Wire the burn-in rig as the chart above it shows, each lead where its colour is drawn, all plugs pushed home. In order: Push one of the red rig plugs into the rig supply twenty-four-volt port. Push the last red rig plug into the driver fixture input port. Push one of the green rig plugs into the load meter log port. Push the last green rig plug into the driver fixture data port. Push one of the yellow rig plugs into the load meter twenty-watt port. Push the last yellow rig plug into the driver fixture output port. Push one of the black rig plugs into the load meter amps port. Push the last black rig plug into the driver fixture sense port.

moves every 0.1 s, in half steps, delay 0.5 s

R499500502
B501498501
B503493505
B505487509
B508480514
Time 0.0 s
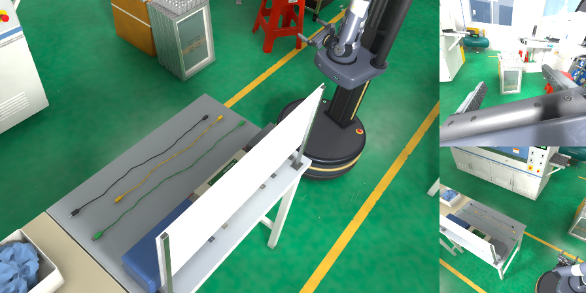C550 R623779687444508582575462555110e668696666

B510474518
B513468523
B516462527
B518457531
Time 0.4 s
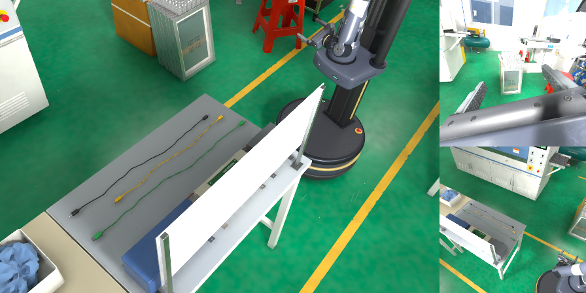C550 R621779687443508581574462556110e666696667

B520452535
B522448538
B524444540
B526441542
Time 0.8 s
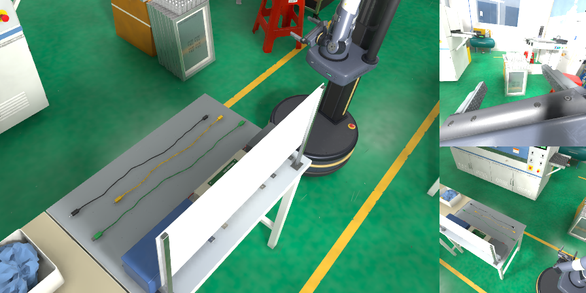C550 R610779690437508577570462560110e656696673

B527439544
B528437546
B528434547
B528434547
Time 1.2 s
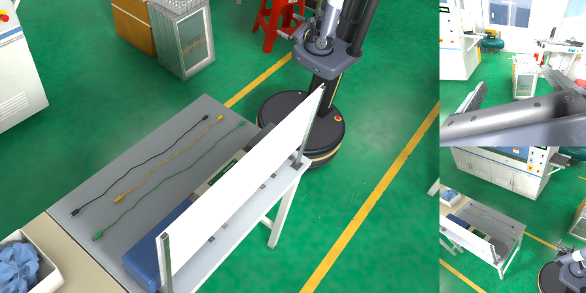C550 R594779693430508571564462567110e644696680

B529435547
B529435547
B528436546
B527438545
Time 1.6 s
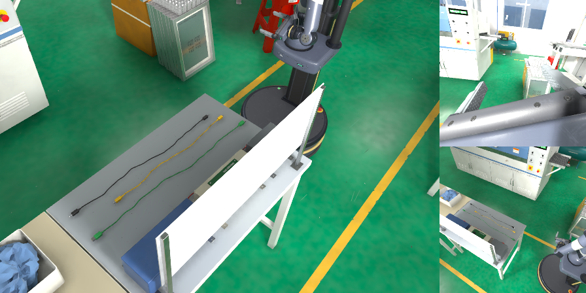C550 R567779694420508559553462576110e616696690

B525441543
B525442542
B523446538
B521451535
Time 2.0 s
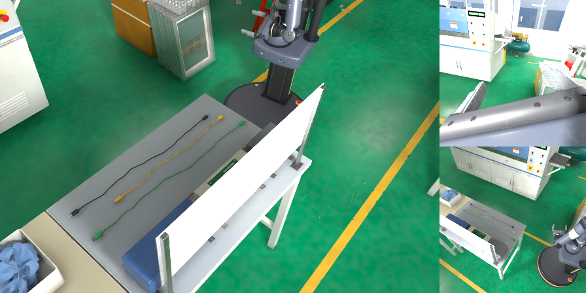C550 R542779692412508547541462583110e592696694

B518456532
B516461528
B514466524
B512472520
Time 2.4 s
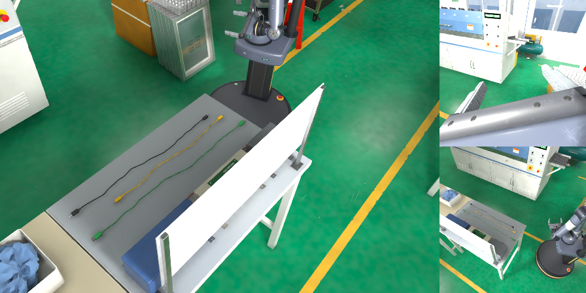C550 R523779687407508537532462587110e575696695

B509478516
B506485511
B503492506
B502496502
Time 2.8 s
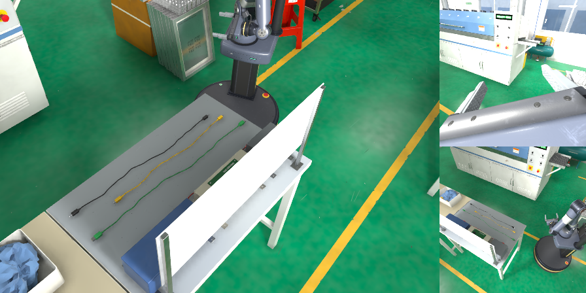C550 R508779682404508528523462589110e558696695

B502495504
B504489508
B507482513
B511476518
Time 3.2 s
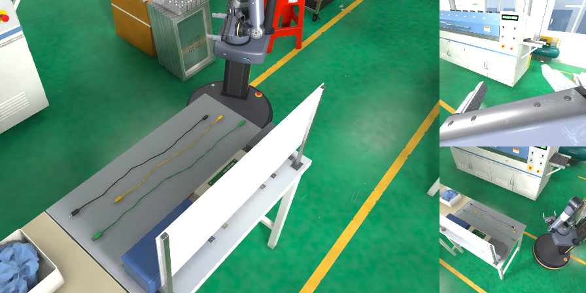C550 R501779679403508524519462590110e549696694

B513470523
B516464527
B518458531
B521454535
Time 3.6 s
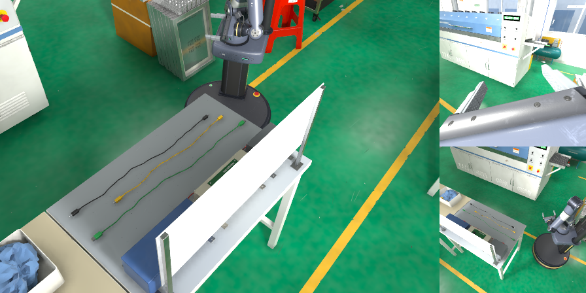C550 R499779678403507522518462591110e547696693

B523449539
B525445542
B526442544
B527440546
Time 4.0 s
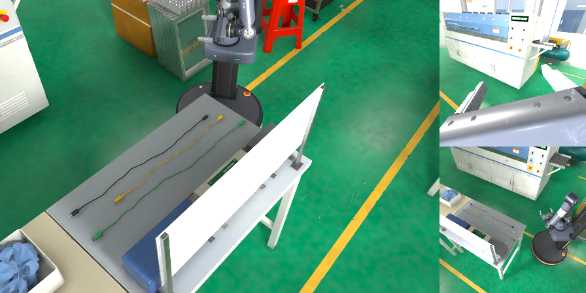C550 R489779672401508515511462592110e536696691

B529437548
B530435550
B530435550
B530434551
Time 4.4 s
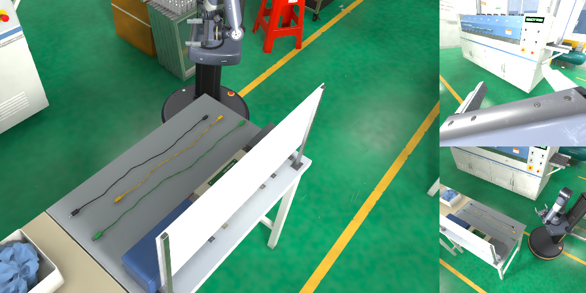C550 R470779659400508501498462592110e513696684

B530435550
B530436549
B528439546
B527441545
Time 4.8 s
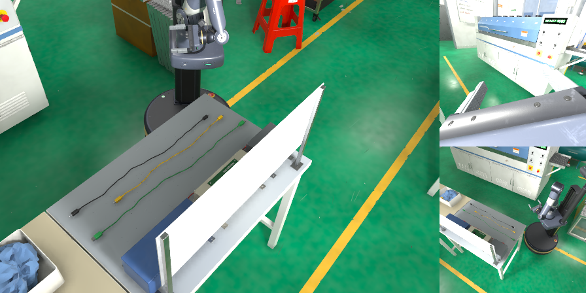C550 R455779644401508488486462591110e497696676

B526443543
B524447540
B521452537
B519457533
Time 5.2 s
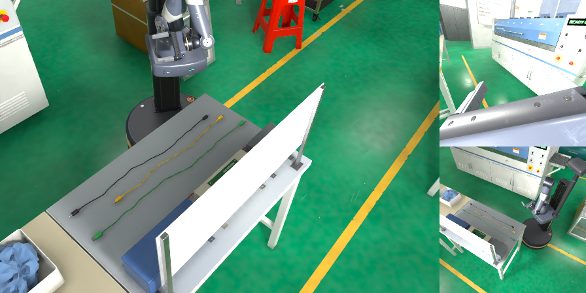C550 R438779623404508472471462588110e472696659

B517461530
B514467525
B512473520
B509479516
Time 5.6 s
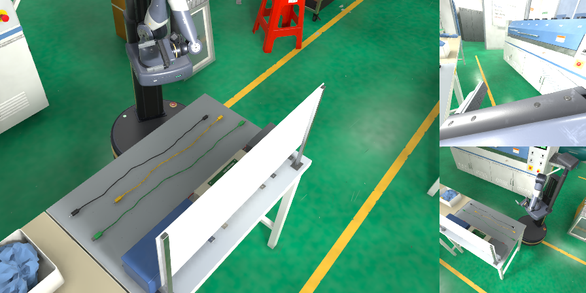C550 R428779605409508460460462584110e457696645

B506485512
B503492506
hold
hold
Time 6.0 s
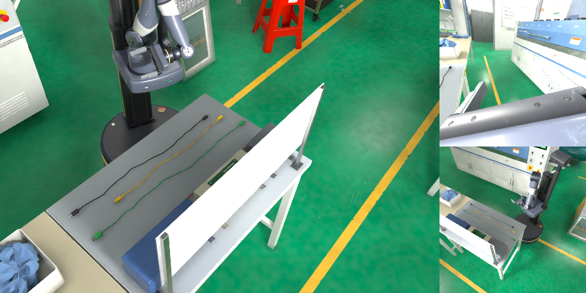C550 R423779594412508454455462580110e450696638

hold
hold
hold
B502495503
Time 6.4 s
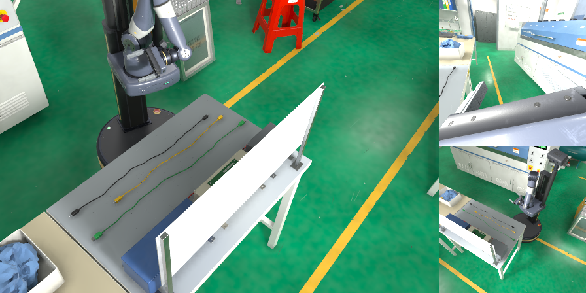C550 R422779590413508451452462579110e447696633

B505486509
B508476515
B511466521
B515457527
B518450532
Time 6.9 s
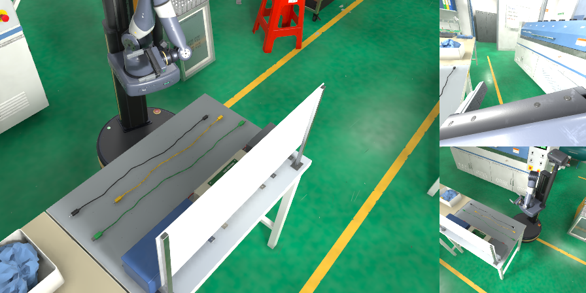C550 R422779590413507451452462579110e446696633

B520445536
B521440538
B522438540
B523438539
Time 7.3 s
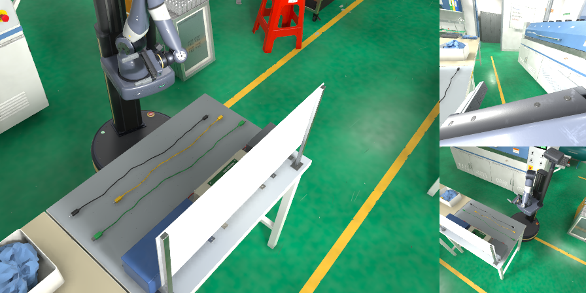C550 R418779581416508447448462576110e441696627

B523439539
B521442537
B518448534
B516455529
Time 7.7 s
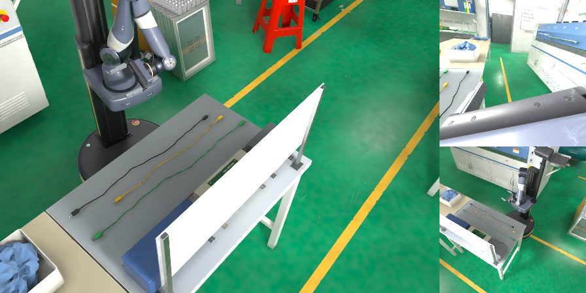C550 R408779559423508437439462569110e425696606

B513463524
B510471518
B506481512
hold
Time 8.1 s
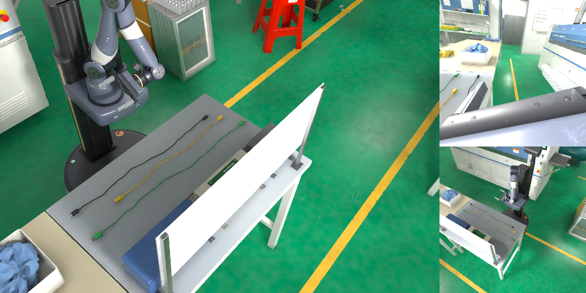C550 R403779538431508428431462562110e415696587

hold
hold
hold
hold
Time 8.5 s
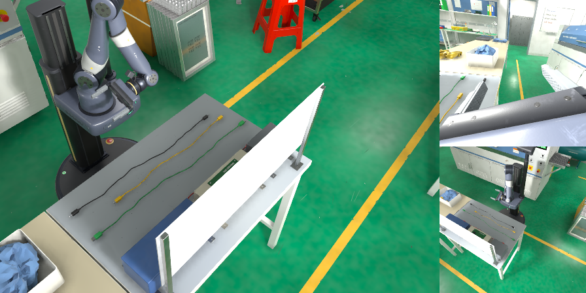C550 R401779527435508424428462558110e410696576

hold
R502504501504502497500
R509514505508506493500
R518522510516512488500
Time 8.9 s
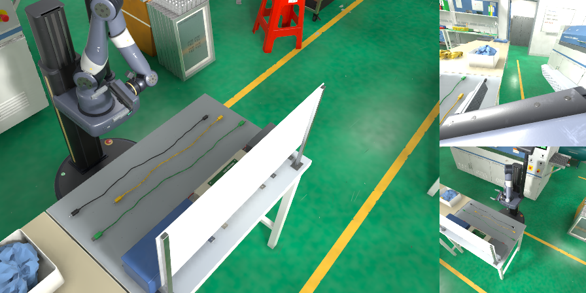C550 R402779528435508424428462558110e410696576

R526532514523516483500
R540540522529518477500
R558544527535520469500
R579546534543520462500
R601544540547518455500
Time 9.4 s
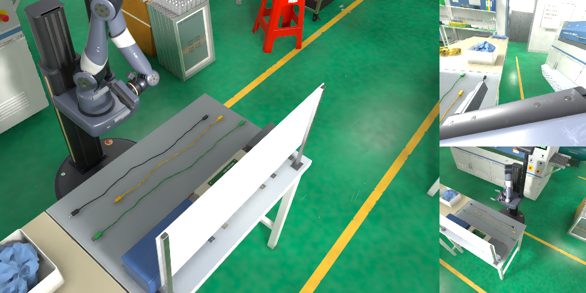C550 R403781528433513427429462558110e410696576

R627540547551516448500
R649532549553514445500
R659524551552514442500
R671518550551516441500
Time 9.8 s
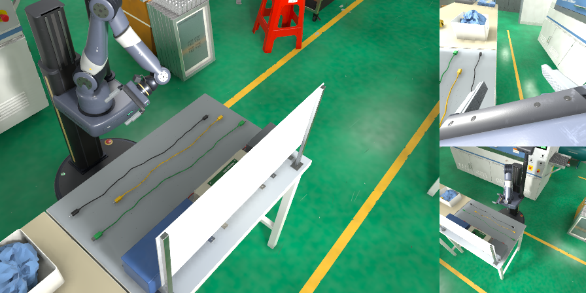C550 R417791535430547447429462559110e409695575

R676512546549518440500
R677508540545520443500
R675500530544524444500
R670492518542526448500
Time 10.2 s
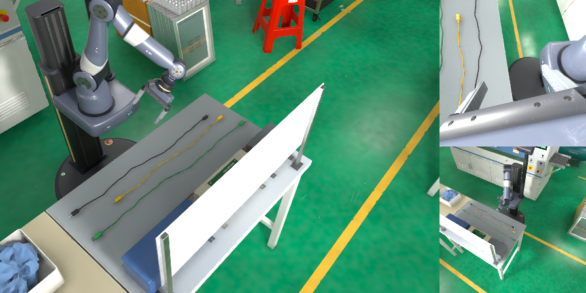C550 R448798546453586480422470554110e411696573

R662484504539526449500
R650478493534526450500
R636470481529526455500
R619466474527524460500
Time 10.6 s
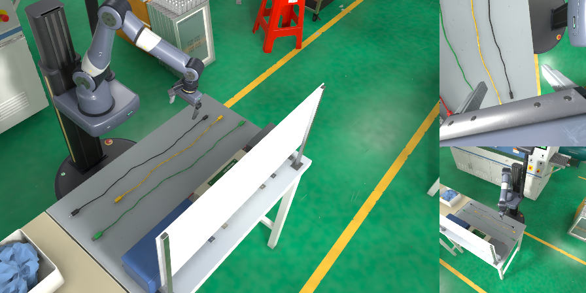C550 R487799554493599516421485559110e421702568

R604466468525524463500
R584468468519520469500
R565472469514516474500
R547478476511514481500
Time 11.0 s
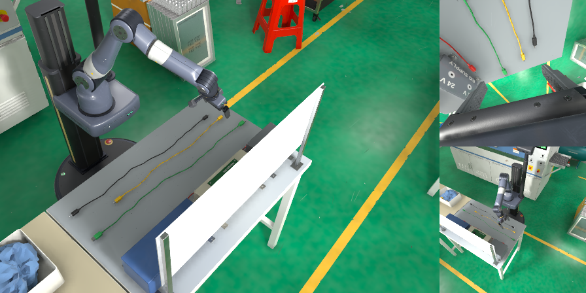C550 R521795553532587537429495571110e431709560

R528486481509510487500
R515490490
R503496495502502496500
hold
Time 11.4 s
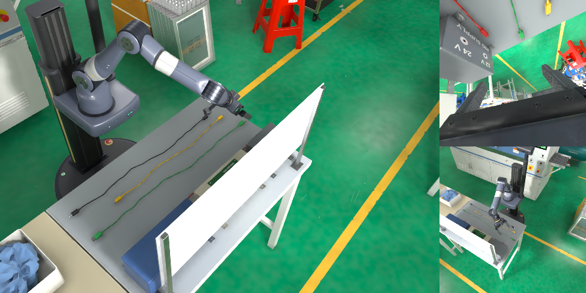C550 R539788547554573542439499579110e435714555

hold
hold
hold
hold
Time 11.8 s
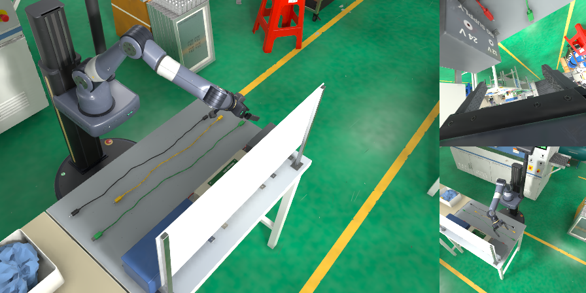C550 R545786543562566543444500583110e437718553

R495496502
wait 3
R497500501
R497506501e499508502
R497518501e499520502
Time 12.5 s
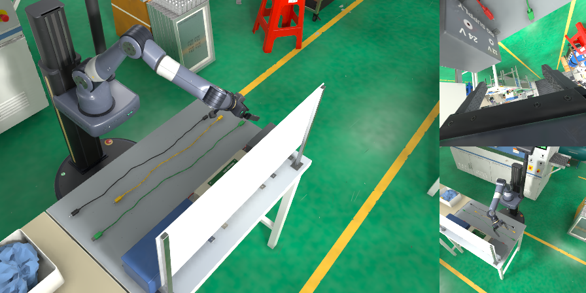C550 R545785543563565543444500583110e437717553

R497532501e499534502
R497542501e500542500
R497550501e503546499
R497548501e503542499
R497542501e500540500
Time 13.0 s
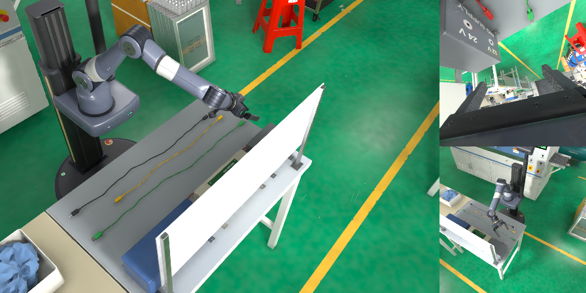C550 R545787543563565543444500583110e437719553

R498536499e500540500
R498534499e499540502
R496534500e499540502
R496540500e499542502
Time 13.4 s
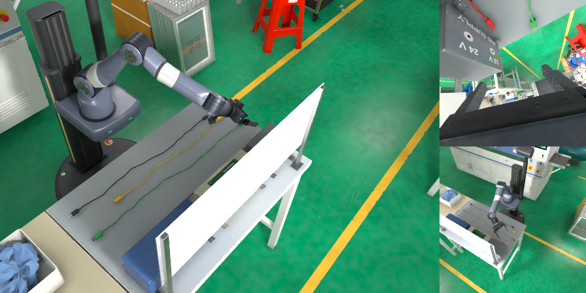C550 R545796543562565543444500583110e437726553

R497542501e500542500
R498540499e500542500
R500540500e502542501
R498538499e500542500
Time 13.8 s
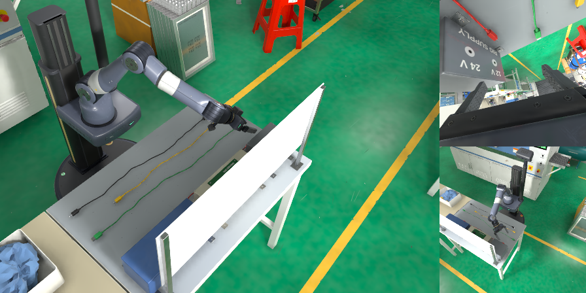C550 R545805543562565543444500583110e437735553

R498538499e500542500
R498532499e499540502
R499524502e499534502
R499512502
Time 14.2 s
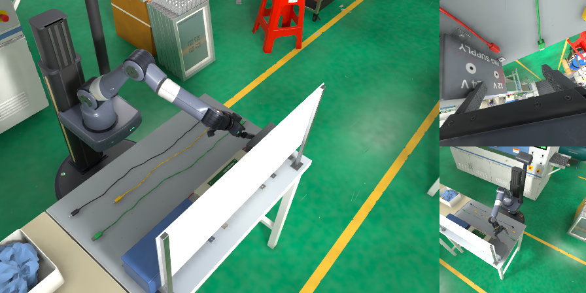C550 R544814543563565543444500583109e437744553

hold
R498498499
hold
hold
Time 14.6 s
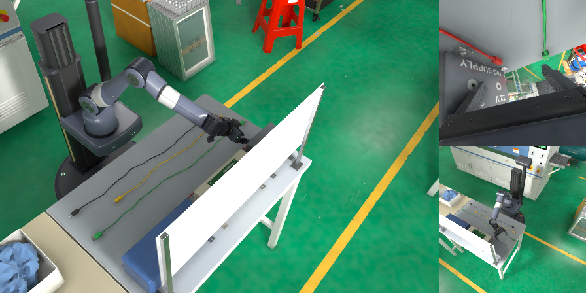C550 R544823543563565542444500583109e437755553

R498498499500500500460
R498498499500500500460
R497500501498500499460
hold
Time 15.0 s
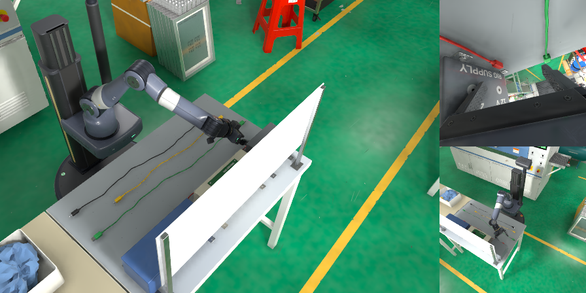C550 R544824543562565543444500583109e437755553

R499498502500500500500
hold
hold
hold
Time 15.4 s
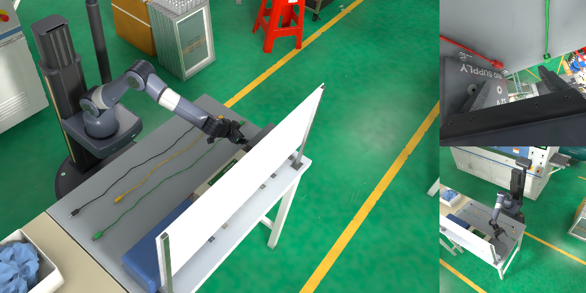C550 R544824543562566542444500583088e437755553

hold
hold
R504506497
R511514497500502500500
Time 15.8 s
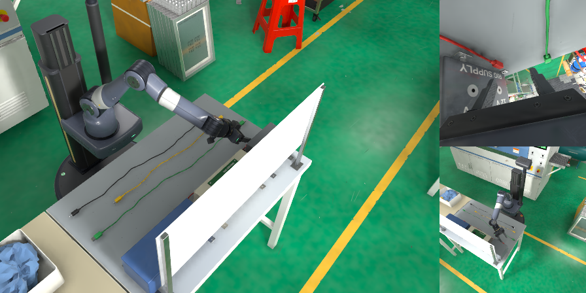C550 R545824543562566542444500583066e437755553

R514526499500504500500
R512532500501504498500
R507530499
R502520501
R502510501
R500504500
hold
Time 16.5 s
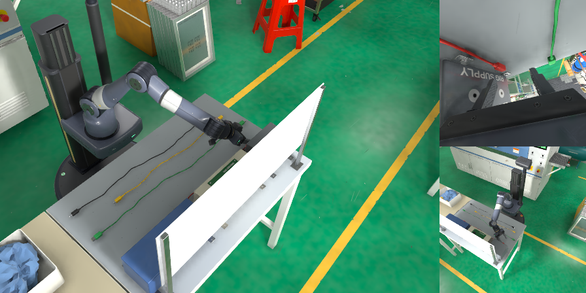C550 R547827543563566542445500583066e439758553

R497498501500500500460
R496498500500500500460
R496498500500500500460
R496498498500500500468
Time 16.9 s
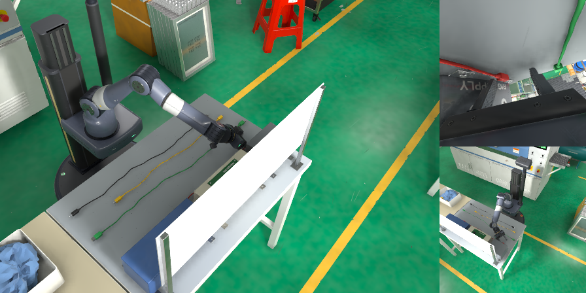C550 R548833543564565541446500584066e441760552

hold
hold
hold
hold
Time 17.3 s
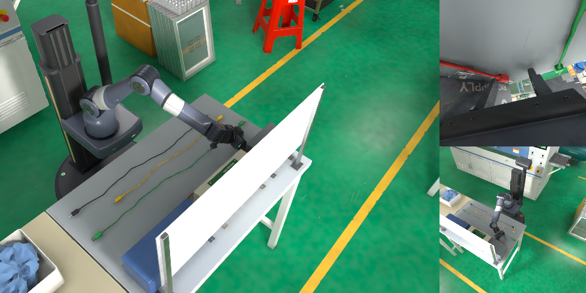C550 R548833543563565541446500584051e441760552

hold
R496496500
R495496497
R493498496
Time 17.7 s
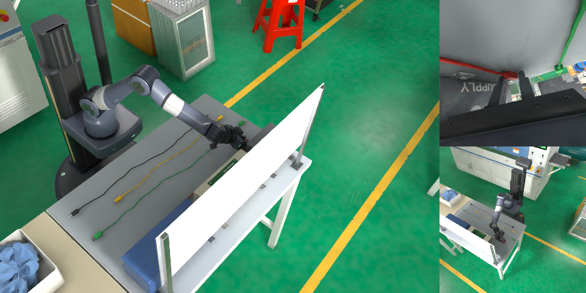C550 R548833543563565541446499584024e441760552

R493498496
hold
hold
hold
R497498501500500500476
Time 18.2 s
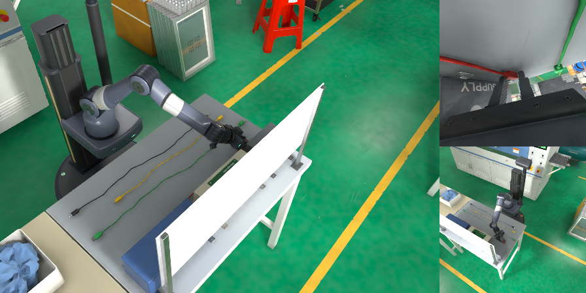C550 R548833543563565541446500584024e441760552

hold
R497498501
hold
hold
hold
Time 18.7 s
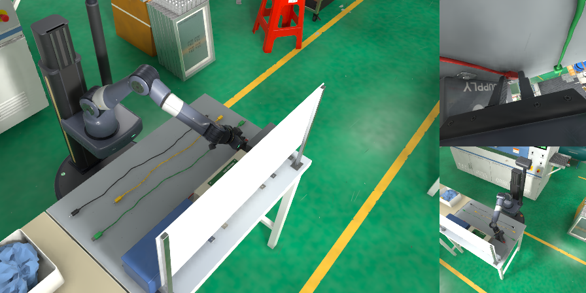C550 R547833542563565541446500584024e441760551

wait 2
R497486501500504500500
R496474500500508500500
R496472500498518499500
R496478498498530499500
R497484496500536500500
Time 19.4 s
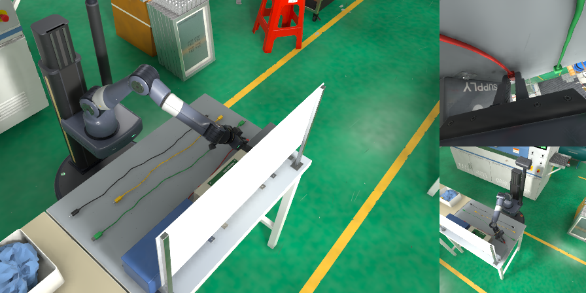C550 R547833542563565541446500584012e441760552

R496484495500538500500
R497486494500538500500
R497486494500536500500
R497486494500536500500
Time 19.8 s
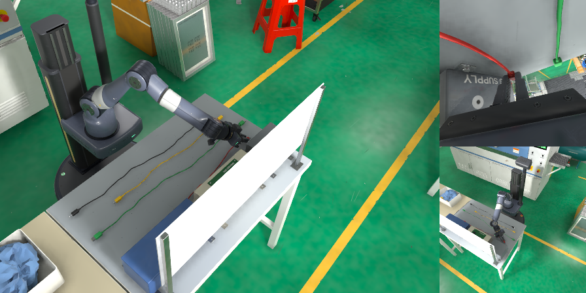C550 R547828542568566532458500591012e437754555

R495486493497538501500
R494488490497538501500
R492488489500536500500
R493488487500536500500
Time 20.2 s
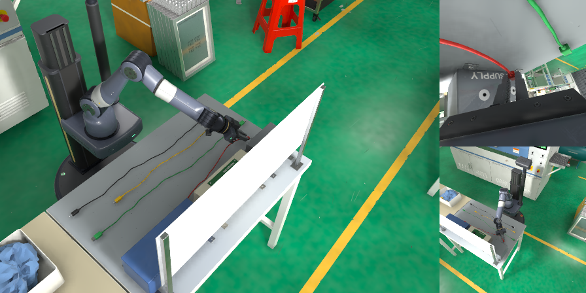C550 R546826541575566512485499599012e432749561

R493490487500538500500
R494492485500538500500
R493492485500538500500
R493492485498538499500
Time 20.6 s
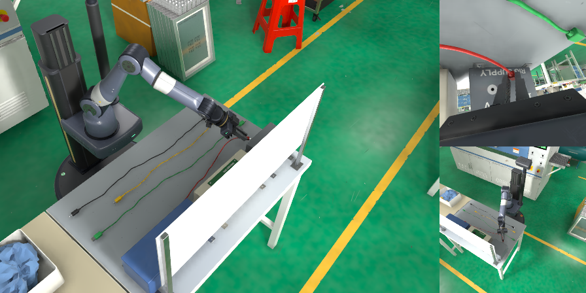C550 R546824539575566493509500600012e430746565

R493494485498538499500
R494494485499534497500
R494496485499528497500
R495496488500520500500
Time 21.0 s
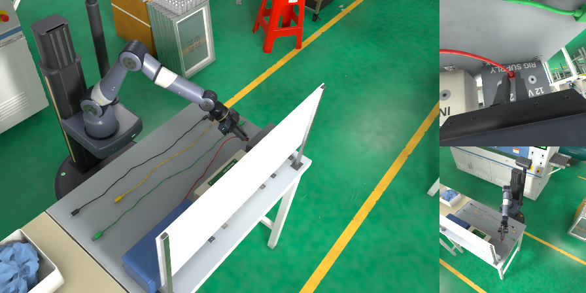C550 R545822537570566473535500594012e430745569

R495498493500512500500
R496498495500506500500
hold
hold
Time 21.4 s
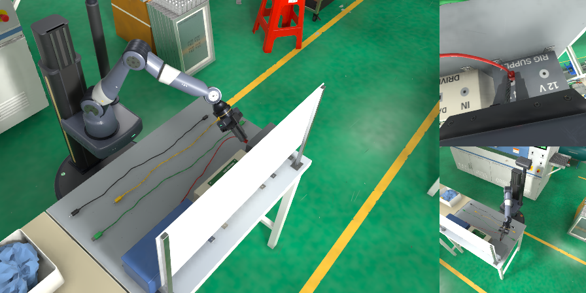C550 R544821534562565456558500581012e432746572

hold
R499498497
R503498495501500498500
R507498492
